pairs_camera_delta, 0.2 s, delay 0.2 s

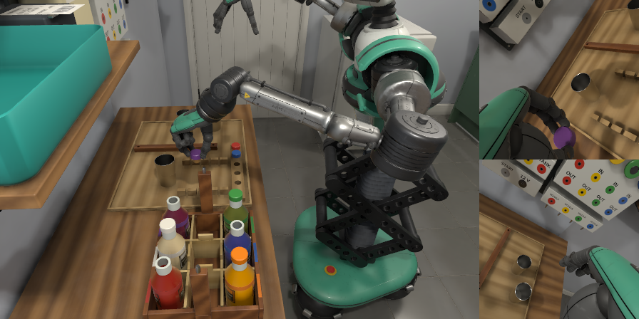R -9 -391 1007, 1 81 58, -99 -9 14, 96, tips 15 -12 123, 21 106 124, 4 106 125, -13 107 122, -28 104 102. L -103 -18 791, 1 81 58, 89 26 -37, 20, tips 15 -29 124, 25 -64 126, 7 -65 125, -10 -42 56, -22 -42 51. Base. Camera 641, 0 -81 -58

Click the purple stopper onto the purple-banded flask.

L: position x=-30 y=+29 z=-86 rotation rx=+0.0 ry=-0.1 rz=-0.7 grip=-15 thumb thumb_x=+2 thumb_y=-20 thumb_z=-6 index index_x=-2 index_y=+11 index_z=-3 middle middle_x=+0 middle_y=+7 middle_z=-3 ring ring_x=+0 ring_y=-1 ring_z=+0 little little_x=+0 little_y=+0 little_z=+0 | base forward=+0 left=+0 turn_left=+0.0
